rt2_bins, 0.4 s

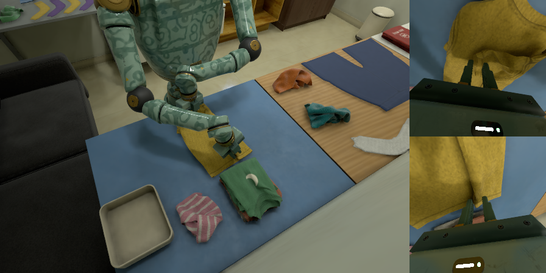R 542 -74 34, 20 36 -91, -8 93 36, 21. L 302 -126 40, 21 -4 -98, -11 99 -6, 21. Base. Camera 787 -421 746, -45 34 -83, 58 81 2

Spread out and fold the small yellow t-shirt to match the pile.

0 128 119 150 106 129 131 198 125 124 148 131 132 126 199 128 128 128
